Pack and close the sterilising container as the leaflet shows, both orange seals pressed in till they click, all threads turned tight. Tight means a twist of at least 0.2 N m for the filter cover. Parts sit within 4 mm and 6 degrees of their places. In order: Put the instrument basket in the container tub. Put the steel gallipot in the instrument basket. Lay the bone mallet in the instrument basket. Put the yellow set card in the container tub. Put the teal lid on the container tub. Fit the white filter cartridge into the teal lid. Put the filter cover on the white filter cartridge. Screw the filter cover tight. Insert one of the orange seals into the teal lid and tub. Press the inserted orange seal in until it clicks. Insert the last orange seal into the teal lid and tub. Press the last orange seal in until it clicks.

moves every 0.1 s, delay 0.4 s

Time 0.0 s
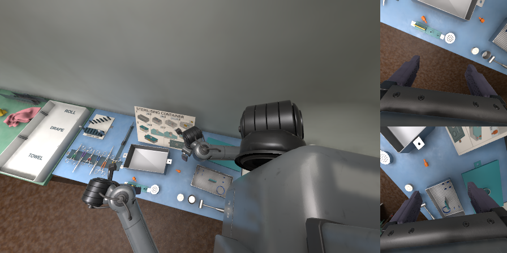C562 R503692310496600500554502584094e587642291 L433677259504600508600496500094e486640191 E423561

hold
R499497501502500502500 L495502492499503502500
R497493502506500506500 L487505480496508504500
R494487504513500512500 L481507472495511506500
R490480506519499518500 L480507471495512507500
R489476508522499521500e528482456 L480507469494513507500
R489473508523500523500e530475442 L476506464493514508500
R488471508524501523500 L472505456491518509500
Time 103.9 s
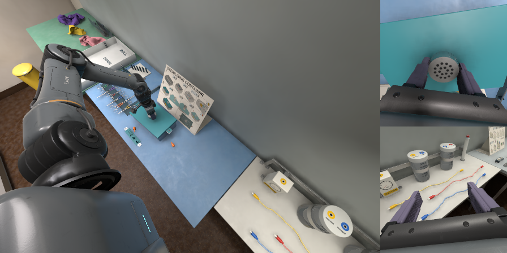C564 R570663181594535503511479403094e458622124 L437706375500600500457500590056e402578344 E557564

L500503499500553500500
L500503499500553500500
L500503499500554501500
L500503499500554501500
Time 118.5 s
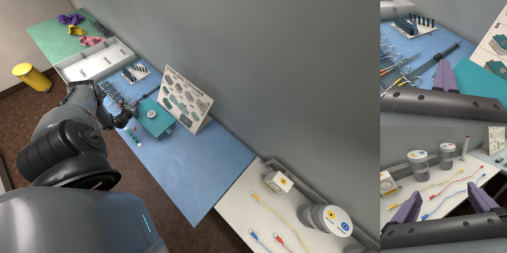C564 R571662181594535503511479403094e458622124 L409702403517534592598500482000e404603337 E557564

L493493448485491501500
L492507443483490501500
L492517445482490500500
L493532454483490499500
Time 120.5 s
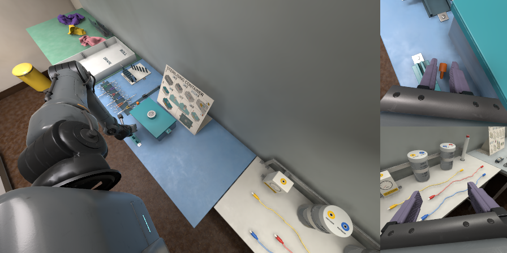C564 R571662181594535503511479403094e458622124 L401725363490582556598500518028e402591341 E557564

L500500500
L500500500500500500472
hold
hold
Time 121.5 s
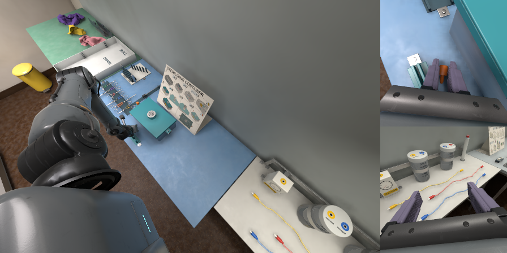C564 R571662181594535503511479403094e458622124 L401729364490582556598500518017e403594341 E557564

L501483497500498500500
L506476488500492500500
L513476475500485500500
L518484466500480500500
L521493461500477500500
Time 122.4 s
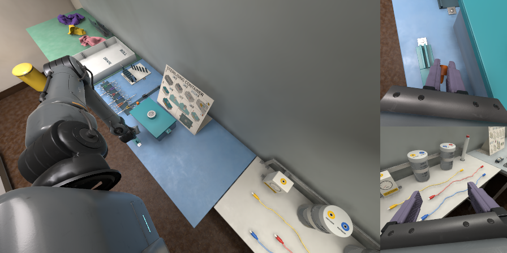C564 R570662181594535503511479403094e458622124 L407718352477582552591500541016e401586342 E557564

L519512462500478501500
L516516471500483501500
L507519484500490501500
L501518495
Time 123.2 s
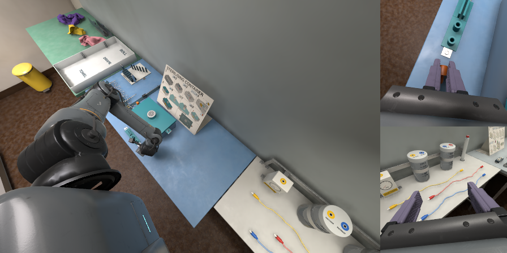C564 R570662181594535503511479403094e458622124 L421726325453582533557500582016e416612337 E557564

L500500501500500500510
L500500501500500500507
hold
L500500500
hold
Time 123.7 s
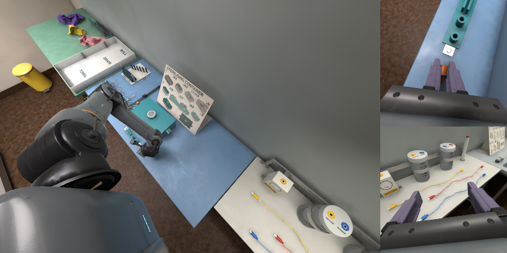C564 R571662181594535503511479403094e458622124 L421729325453582532557500582016e417614337 E557564

hold
hold
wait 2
L500493500
L500484500499500499517
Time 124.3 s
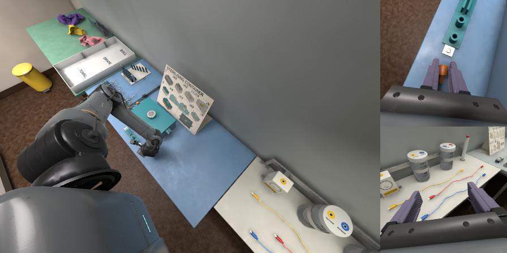C564 R571662181594535503511479403094e458622124 L421729325453582533557500582023e417613337 E557564

L499486501495500494500
L498495500490500486500
L497499500487500481500
L499500501485500477500
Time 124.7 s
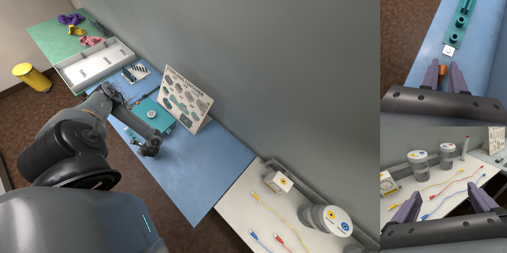C564 R571662181594535503511479403094e458622124 L421727325453582532557500582023e416611338 E557564

L502500500482500472500
L502498501480500468500
L502496502478500466500
L502495501478500466500
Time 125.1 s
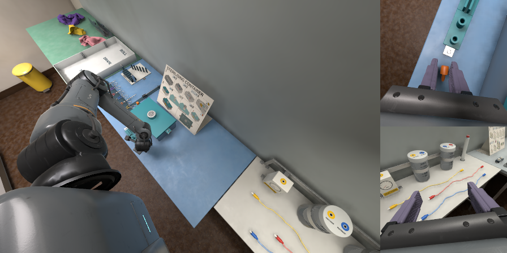C564 R570662181594535503511479403094e458622124 L420724325468592521557501582033e407597341 E557564

L501494501479500467500
L499495501481501471500
L498497500486501478500
L499498499491500486500
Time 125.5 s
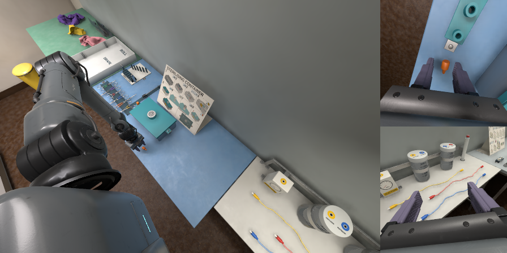C564 R570662181594535503511479403094e458622124 L421723325517598487556501583040e397581341 E557564

hold
hold
hold
L500501500
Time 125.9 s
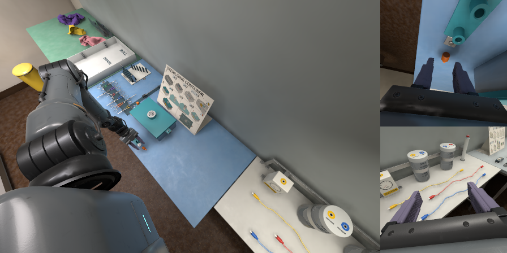C564 R571662181594535503511479403094e458622124 L420722325548580466557500582040e397588339 E557564

hold
hold
L502506501
L505514501500500499500
L506516499
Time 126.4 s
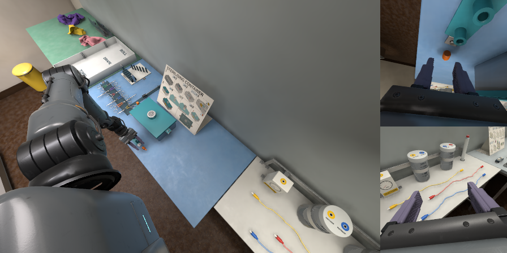C564 R571662181594535503511479403094e458622124 L420722325552577463557500582040e397591338 E557564

L504514498500500500460
L502509499
L501504500
hold
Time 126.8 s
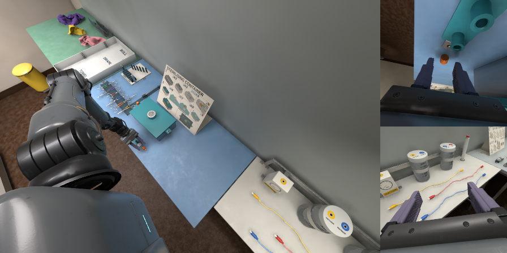C564 R571662181594535503511479403094e458622124 L422726325553576463557500582040e398596337 E557564

hold
hold
hold
hold
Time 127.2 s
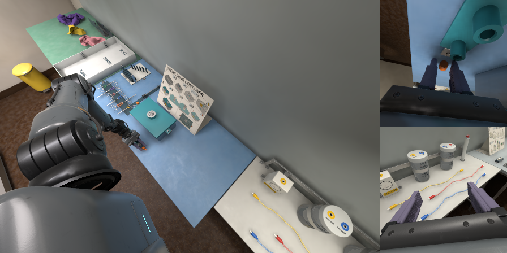C564 R571662181594535503511479403094e458622124 L423729325553576463557500582021e398598336 E557564

hold
L500492500
L500483500
L499476501
L500471500
L500463500500503500500
L501455500500507500500
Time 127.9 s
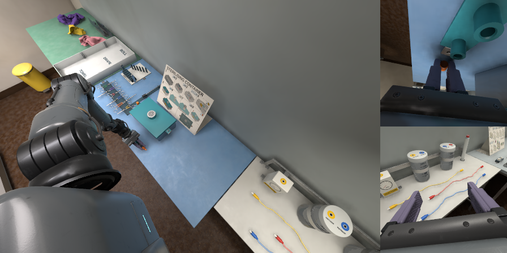C564 R571662181594535503511479403094e458622124 L423726325553576463557500582016e398594337 E557564

L508448502500515499500
L516445503499524499500
L530452507499530500500
L541464512501531501500
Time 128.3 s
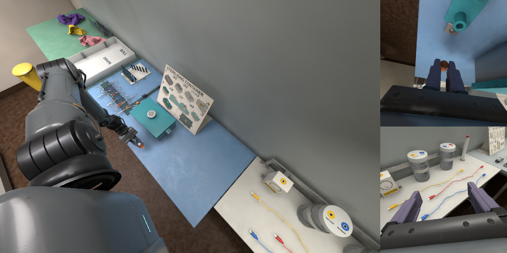C564 R571662181594535503511479403094e458622124 L423714324552577463558500581016e396583340 E557564

L545480515508528505500
L541493517518524508500
L535502517528520510500
L530506519536515511500
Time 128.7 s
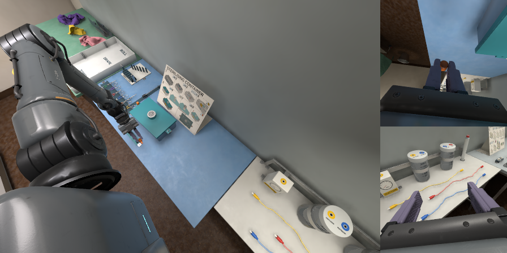C564 R570662181594535503511479403094e458622124 L432690327535577447584499554016e396561342 E557564

L527509520539510510500
L525509520539506508500
L524511518539503506500
L522513517539500506500e523562502
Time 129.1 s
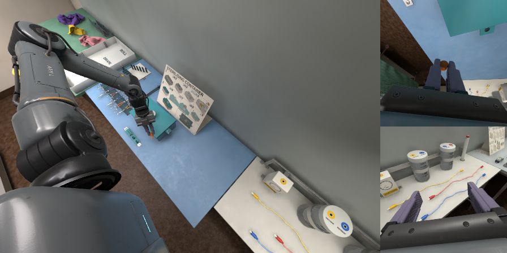C564 R571662181594535503511479403094e458622124 L449688334508594467598500522016e399565343 E557564

L518515514536499505500
L515517512532500505500
L510518509529500505500
L507518505525500503500e516564471
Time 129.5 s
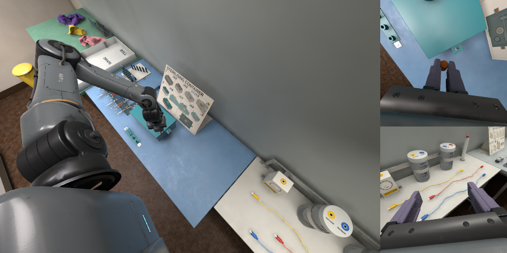C564 R570662181594535503511479403094e458622124 L458691341497598518599500513016e402577344 E557564

L502518502520499502500e508543475
L496512501512499502500
L498505500
hold
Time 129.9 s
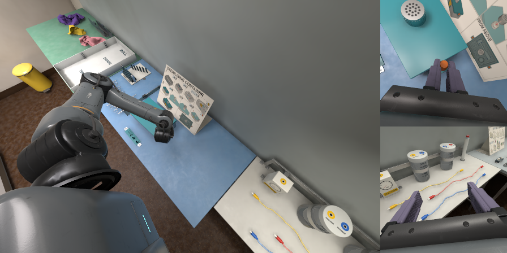C564 R571663181594535503511479403094e458622124 L466698347491575566599500513016e415613337 E557564

hold
hold
hold
L500507499
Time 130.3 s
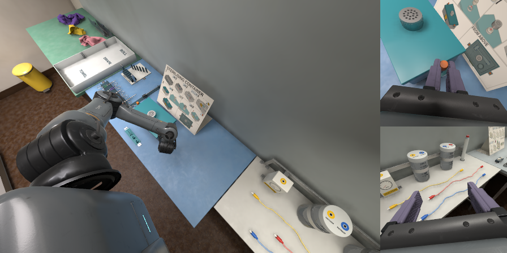C564 R571663181594535503511479403094e458622124 L466702348490564576599500513016e417618334 E557564

L500514499e516496508
L501515499499500500500e518494510
L500512501e516494508
L500507501e510496504
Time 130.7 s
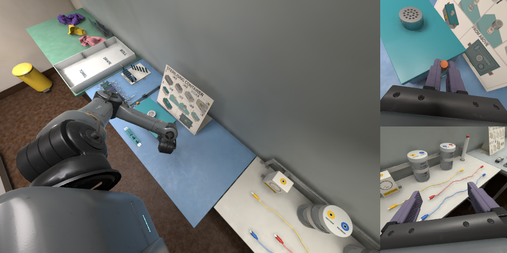C564 R571663181594535503511479403094e458622124 L465703348490564576599500514016e419618334 E557564

Le503499500
hold
hold
L500500500500500500510
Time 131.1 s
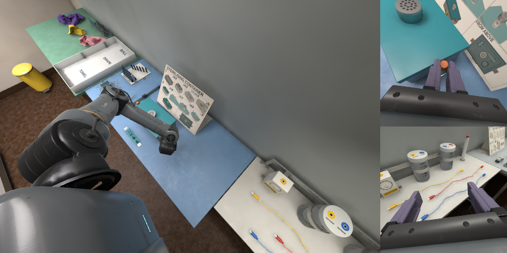C564 R571662181594535503511479403094e458622124 L466708348490565575599500514016e424616337 E557564

L500500500500500500507
hold
hold
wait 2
L500498500
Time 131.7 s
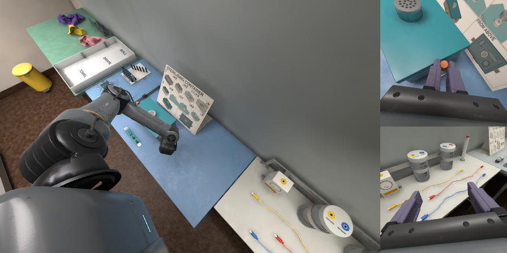C564 R571662181594535503511479403094e458622124 L466708348489565575599500514016e425615338 E557564

L499489504e486494499
L498480508e476490498
L498484508e483492498
L500494503500500500500e494498499
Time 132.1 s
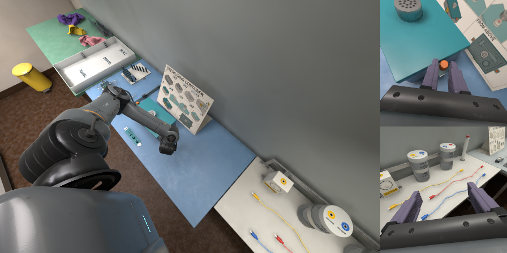C564 R571662181594535503511479403094e458622124 L466708348489565575599500514023e425615338 E557564

Le499500499
L500500499500500500477
hold
hold
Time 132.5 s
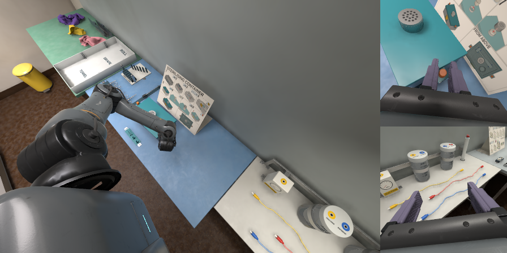C564 R571662181594535503511479403094e458622124 L465702350489565575599500514023e418613337 E557564

hold
hold
hold
L500501500
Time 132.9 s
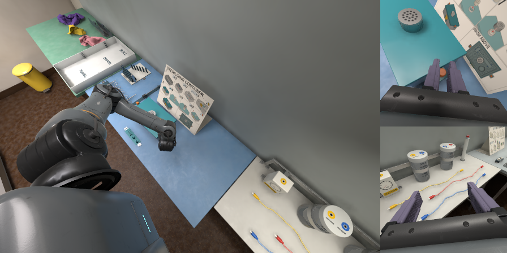C564 R571662181594535503511479403094e458622124 L465702350489565575599500514005e418613337 E557564

L500504500
L500507499
L500505499
L500502500
hold
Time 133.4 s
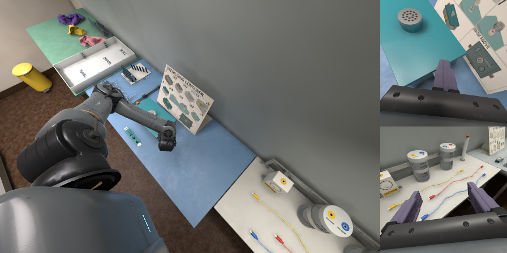C564 R571662181594535503511479403094e458622124 L465703350489565575599500514000e419613338 E557564

hold
L499504497499500501500
L498507496498500501500
L497509495
